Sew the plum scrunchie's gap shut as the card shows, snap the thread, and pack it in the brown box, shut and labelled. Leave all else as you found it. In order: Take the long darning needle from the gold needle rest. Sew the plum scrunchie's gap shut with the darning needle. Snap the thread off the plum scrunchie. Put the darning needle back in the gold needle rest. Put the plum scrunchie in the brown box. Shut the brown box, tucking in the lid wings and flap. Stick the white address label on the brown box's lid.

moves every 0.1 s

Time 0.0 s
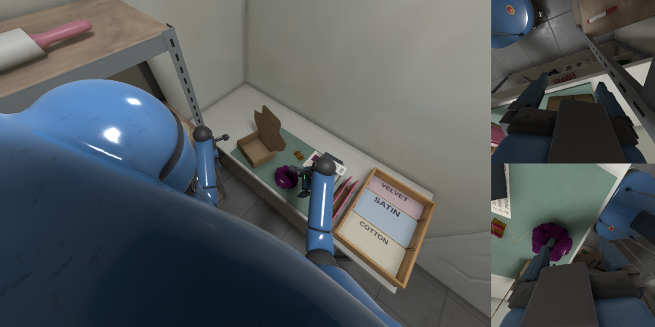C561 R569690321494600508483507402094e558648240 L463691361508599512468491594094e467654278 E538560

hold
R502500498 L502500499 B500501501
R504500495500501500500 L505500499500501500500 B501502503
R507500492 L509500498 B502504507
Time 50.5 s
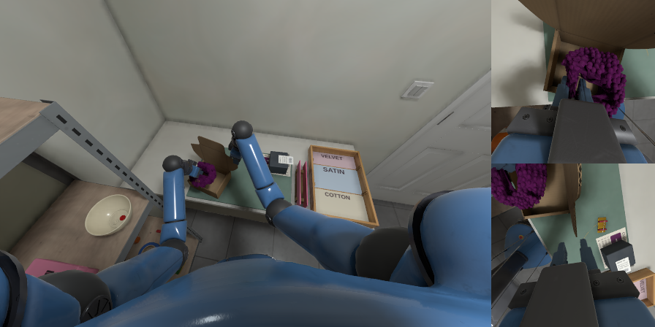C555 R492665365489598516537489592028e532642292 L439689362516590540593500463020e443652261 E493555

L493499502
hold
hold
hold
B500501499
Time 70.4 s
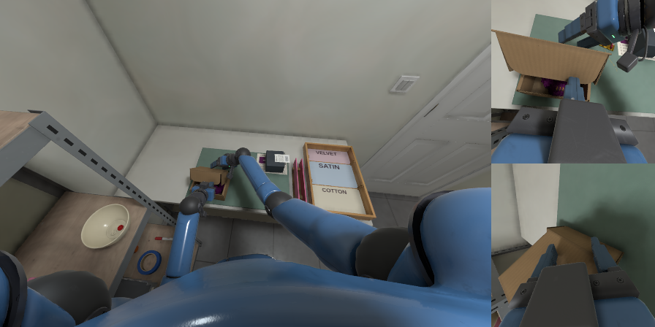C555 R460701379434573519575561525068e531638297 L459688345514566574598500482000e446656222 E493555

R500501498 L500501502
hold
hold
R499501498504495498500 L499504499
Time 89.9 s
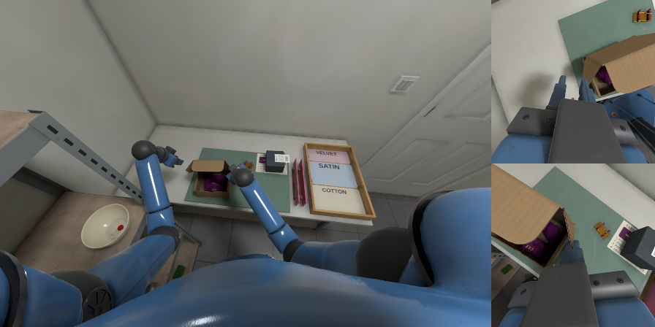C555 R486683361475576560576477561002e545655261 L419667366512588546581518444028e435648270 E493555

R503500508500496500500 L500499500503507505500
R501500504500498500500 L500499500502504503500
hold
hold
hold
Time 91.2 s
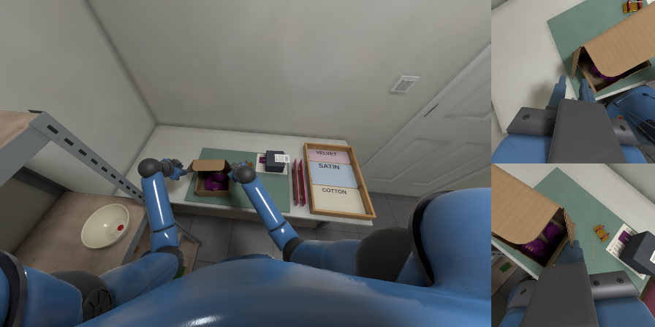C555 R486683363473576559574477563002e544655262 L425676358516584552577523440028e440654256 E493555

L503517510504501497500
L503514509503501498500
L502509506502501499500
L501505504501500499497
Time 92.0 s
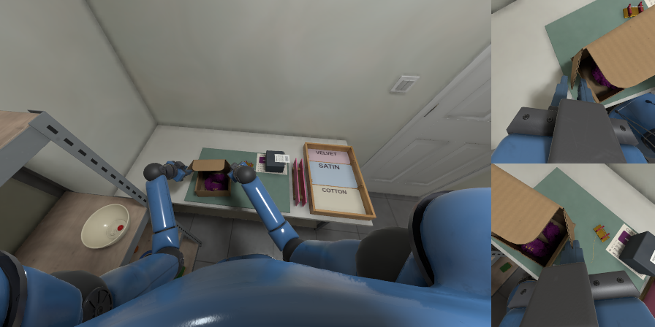C555 R486683363473576559574477563002e545655262 L427683362520580556577522440023e440654255 E493555

L500500500500501500497
hold
L500499500500500500497
hold
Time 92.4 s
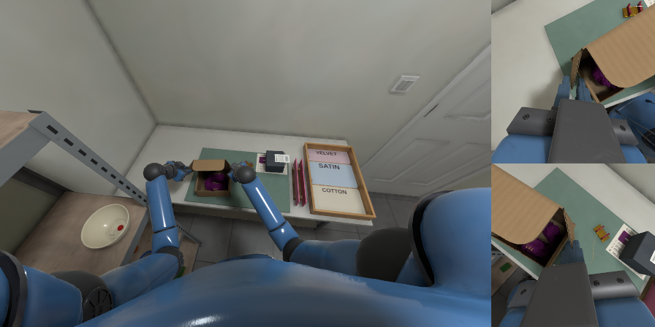C555 R486683363473576559574477563002e545655262 L427683362520580556577522440017e440654256 E493555

L500500500500500500497
hold
L500500499500500500497
hold
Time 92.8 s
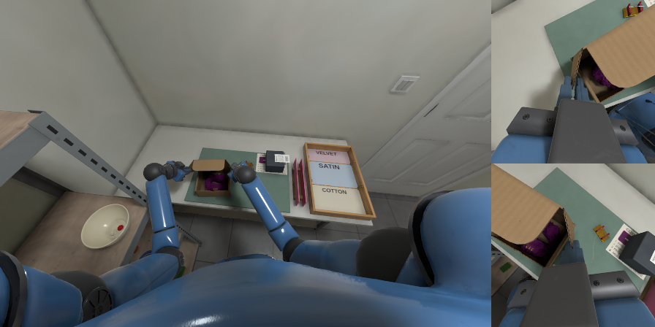C555 R486683363473576559574477563002e545655262 L427683362520580556577522440011e440654255 E493555

L500500500500500500497
hold
L501499500500500500497
hold
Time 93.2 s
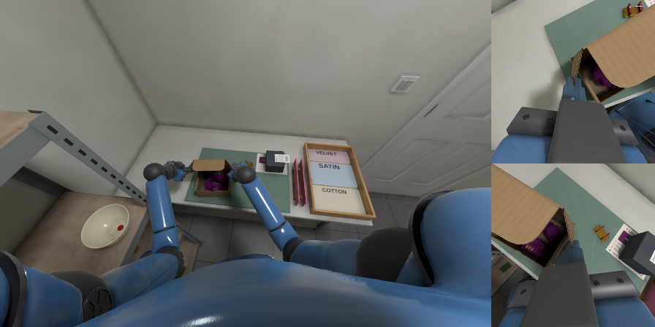C555 R486683363473576559574477563002e545655262 L427683362520580556577522440002e440654255 E493555

hold
R500500500500501500500 L501500500500499499500
R498500499499507502500 L503499499499495498500
R494499498498514504500 L505499499498489496507
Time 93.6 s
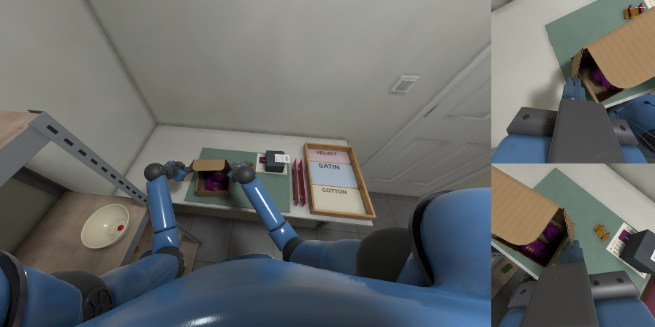C555 R486683363475576560577478560002e544655262 L427683362519581556579521443002e440654255 E493555

R491499498496520506500 L508498498497482493500
R489499498496524508500 L511498497497477491500
R487499498496526508500 L513498498498474491500
R486499497497527508500 L514499498500473491500
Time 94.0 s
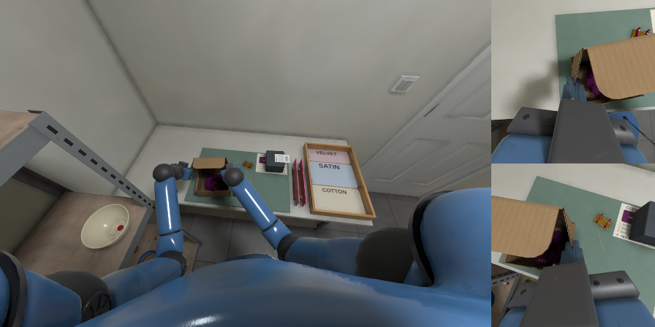C555 R482683362488577562595490530002e539653265 L432682361509582557596509472002e443655252 E493555

R487500498499525508500 L513500498501476491500
R489501498501521507500 L512501498503479492500
R491503496504516505500 L509502497505484494500
R494506494507510504500 L506505494508490496500
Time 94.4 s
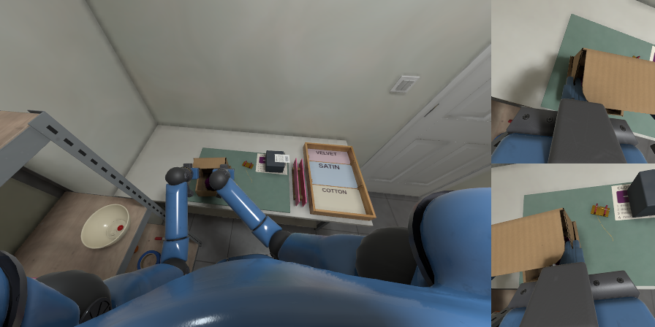C555 R477684361502575566600500497002e533652267 L437683360498579562600499505002e446656247 E493555

R498509492511505502500 L503509492512495498500
R500512490514502501500 L502511490515499499500
R501513489515499500500 L500512489516501500500
R501514490515498499500 L499513489516502501500
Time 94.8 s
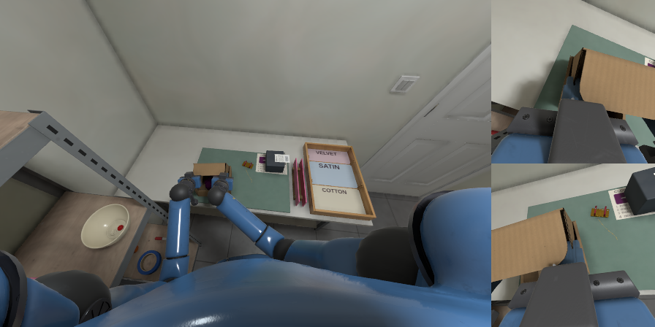C555 R476688357503561579600504494002e537654261 L437688357497565576600496508002e447656233 E493555

R501514492515498498500 L499514491515503502500
R502513494514498498500 L499514493514503502500
R501512495512497498500 L498512495512503502500
R501509496509497497500 L498509496509502502500
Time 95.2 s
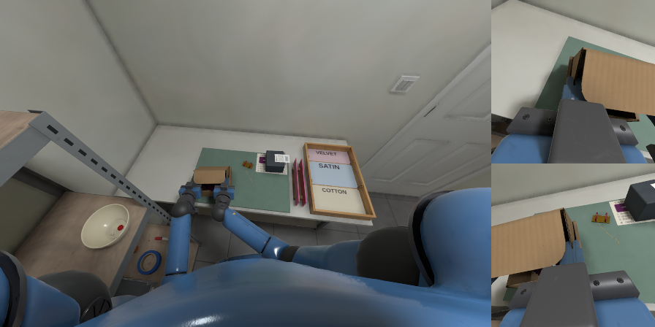C555 R477694354501543590600502498002e541655256 L437694354499547588600498503002e448656223 E493555

R501506497506498498500 L498506497506502502500
R501503499503499498500 L499504498504502501514
R501501500 L499502499
R501500500500500500500 L500500499500500500500
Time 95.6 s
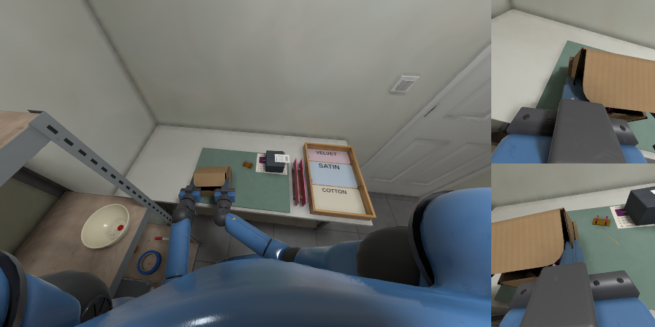C555 R477696353499537593600499501002e542655255 L436696353500541591600500500002e449656222 E493555

hold
hold
hold
hold
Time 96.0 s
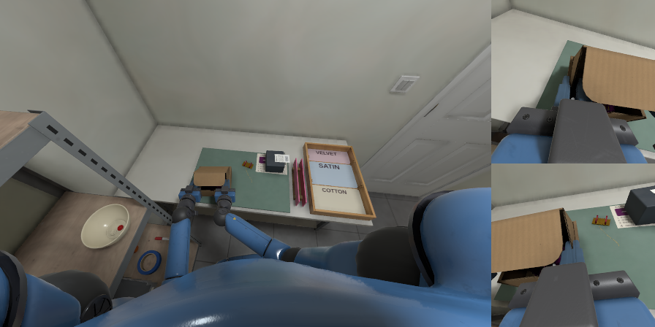C555 R477696353500538593600499501002e542655255 L436696352499541591600500501016e449656222 E493555

L500499497
L500497493500501501497
R500500500 L500495485
L500492478498501501500
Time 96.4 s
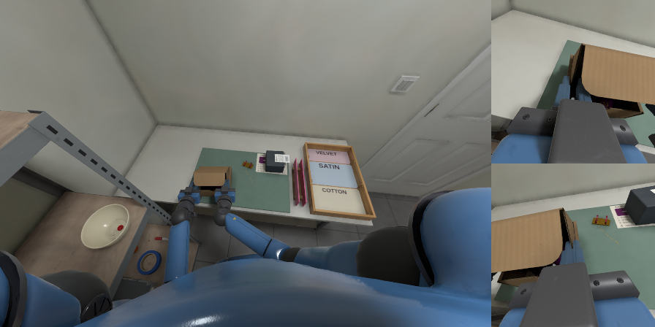C555 R477696353500538593600499501002e542655255 L436695349500542591600501500014e450655218 E493555

L501491470491501500497
L503489466485500500500
L506483470482499500497
L508477477481500500500
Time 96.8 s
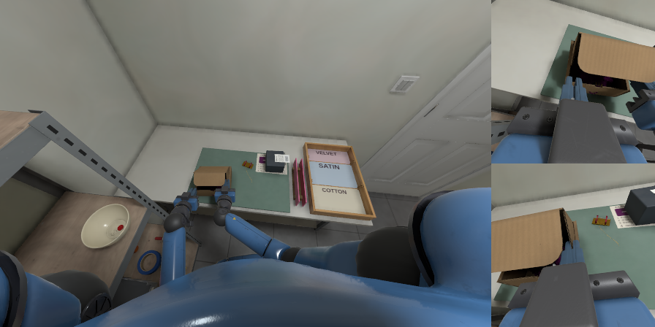C555 R477696353500537593600499501002e542655256 L438689336500558581600501499006e451653209 E493555

L512474487481500500497
L516473498482499500500
L520477509482499499500
L523482517482499499500
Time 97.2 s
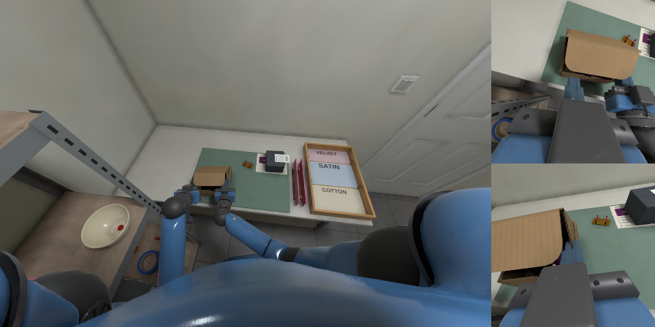C555 R477696353500538593600499501002e542655256 L444678334500578563600500500000e448655220 E493555

L523494520483500500500
L522505519484500500500
L516507514488500500500
L510505508493500500500
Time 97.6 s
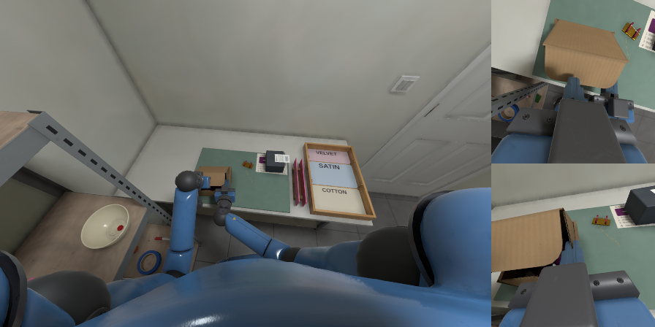C555 R477696353500538593600499501002e542655255 L453678341499590543600500500000e447656242 E493555

hold
L501500500
hold
hold
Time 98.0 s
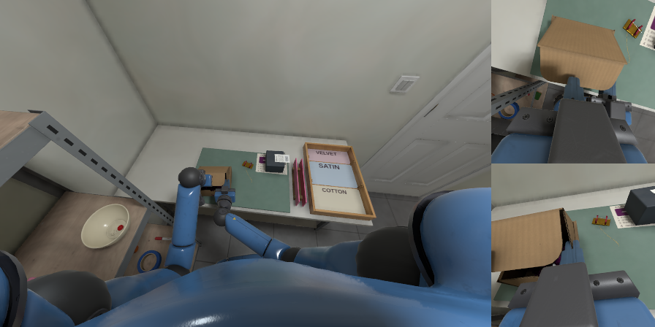C555 R477696353500537593600499501002e542655255 L454679342499591541600500500000e448656244 E493555

hold
L500503502
L500506504
L500508505501501500500
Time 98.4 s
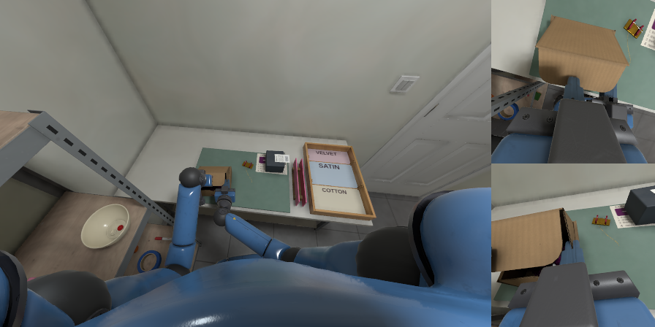C555 R477696353500538593600499501002e542655255 L454681343500591541600500500000e448656244 E493555

L500508506502501500500
L500506504502501500500
R500499500501500500513 L500503502502500500500
hold
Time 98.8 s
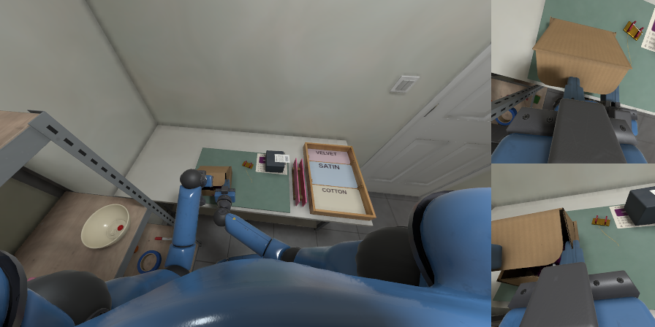C555 R477696353500537593600499501005e542655255 L454683345500590544600500500000e448656243 E493555

hold
R500500500 L500500500
hold
R500500497
R500499494
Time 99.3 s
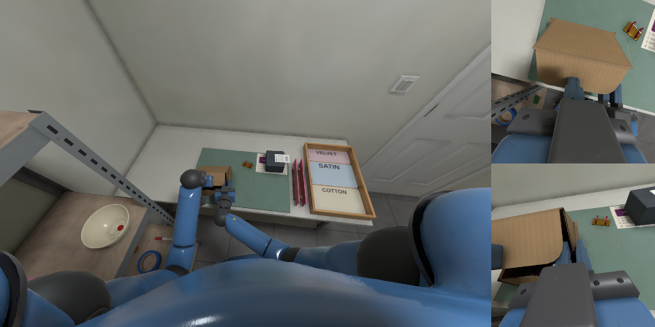C555 R477696353500537593600499501015e542655255 L454683345500590544600500500000e448656243 E493555

R500497488
R502496483500499499500
R512496485499498500500 L500500500
R523495492498496501540
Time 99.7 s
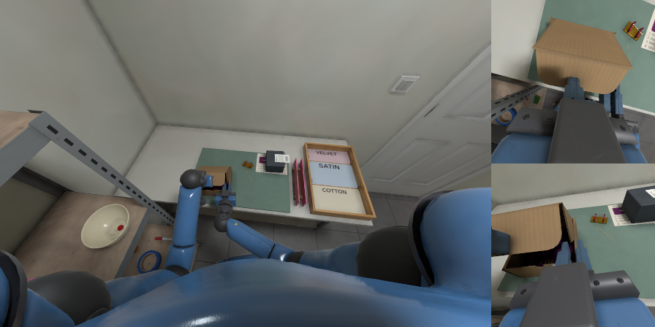C555 R480695347498538593600499502015e547656252 L454683345500590544600500500000e448656243 E493555

R527492503495493503540 L500501500
R525489513492490504540 L501502500
R519485522491489505540 L500502499
R513483526491489506540 L500502499
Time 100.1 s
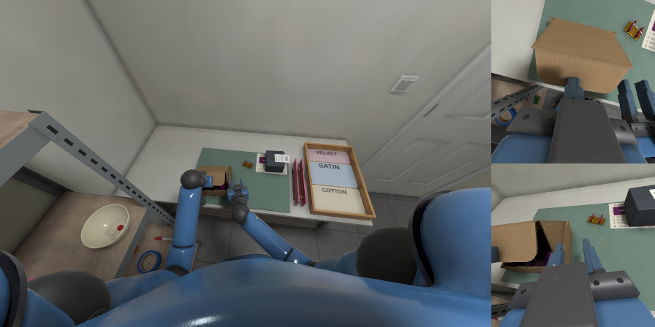C555 R490690352484547587599506516045e556656245 L454684344500590544600500500000e447656243 E493555

R508483528491488506540 L499502499
R504484530491487505500
R500486531490487505500
R491489534488485507500
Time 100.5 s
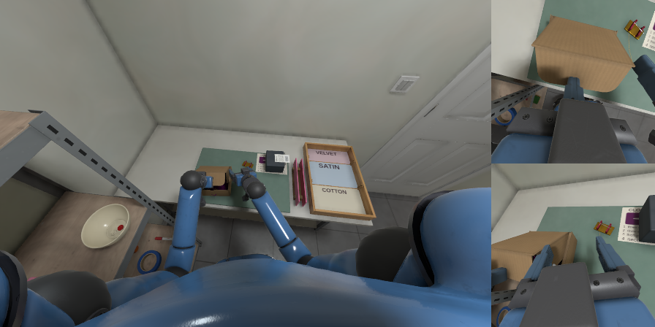C555 R492683365464556574593517532085e552656251 L454684344500590544600500500000e448656243 E493555

R482492537487483507500
R475496535487483507500
R470501530486483507500
R464509520485482508500
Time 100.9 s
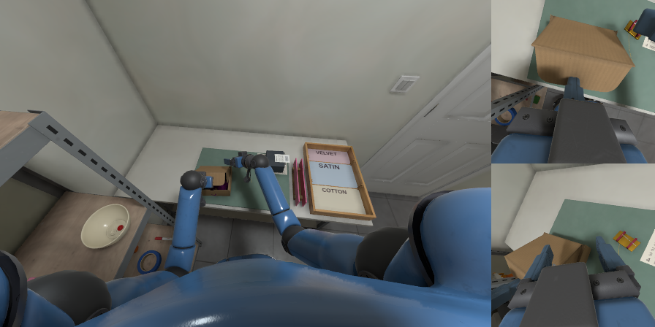C555 R482682380441564550580535549085e544651276 L454684344500590544600500500000e448656242 E493555

R460516511485482508500
R462518504487485506500
R468516502490488505500
R472515501491489505500
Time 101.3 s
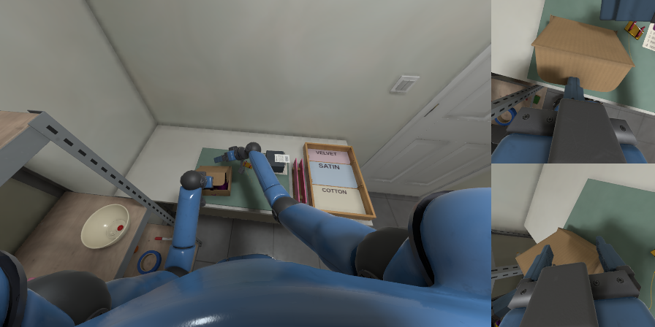C555 R466689383426564522563553557085e537640296 L454684344500590544600500500000e448656242 E493555

R477515500492491504500
R482517498494493502500
R490517496496496501500
R497514494
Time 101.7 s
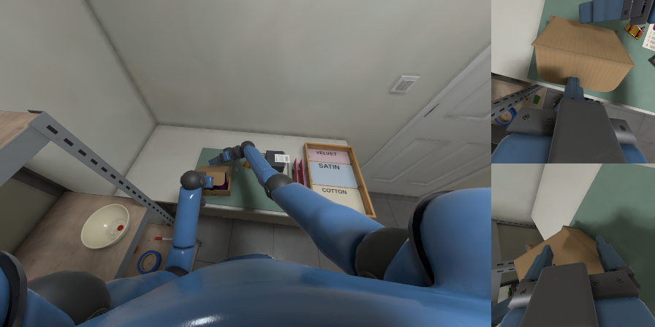C555 R458695383422562508554561558085e530627310 L454684344500590544600500500000e448656242 E493555

R500511494
R500507496
hold
R500501499
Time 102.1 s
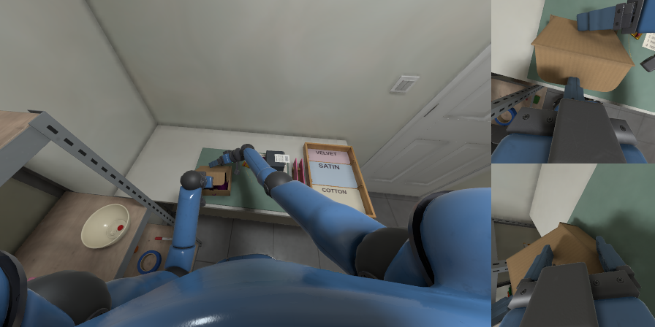C555 R458698382422562507554561558085e530626311 L454684344500590544600500500000e447656243 E493555

hold
hold
R501501498499501500500 L500501500501501500500
R501501497499502500500 L500502500501502500500
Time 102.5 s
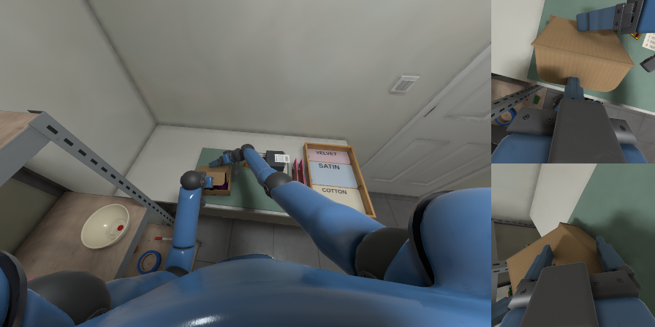C555 R458699381422562508554562557085e530627310 L454685344500590544600500499000e448656242 E493555

R501502496 L500504501502502499500
R500502496 L500506501504501499500
R499502497501499499500 L500508502506500500500
R499502498502498499500 L500510503508500500500
